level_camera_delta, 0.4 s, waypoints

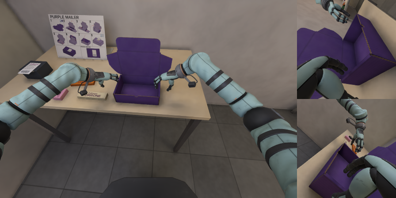R 72 423 411, -17 98 3, -97 -18 18, 48, tips 13 9 104, 18 70 105, 4 70 105. L -214 439 464, 3 91 41, -92 18 -35, 72, tips 12 3 104, 18 -81 105, 3 -81 105. Base. Head 0 42. Camera 1330, 0 78 62, 100 0 0

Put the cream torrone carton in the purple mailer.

R500500500500500500500t500500500i500500499m500500500 L451521478499446486501t500499500i500500500m500500500 B500500500 E499500
